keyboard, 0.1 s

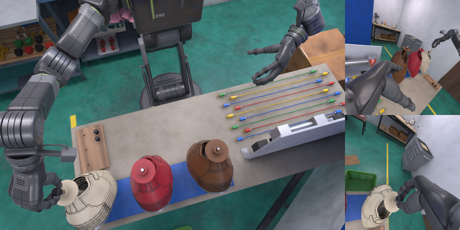R -316 569 23, 0 100 0, -26 0 -97, 14, tips 15 31 125, 24 60 126, 6 61 126, -10 43 56, -22 42 51. L 267 614 438, -85 53 -3, 1 7 100, 96, tips 16 12 123, 21 -102 125, 3 -106 126, -13 -107 122, -27 -102 104. Base. Camera 993, -2 92 38, 100 2 0

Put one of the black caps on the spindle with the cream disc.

R> f4 x14
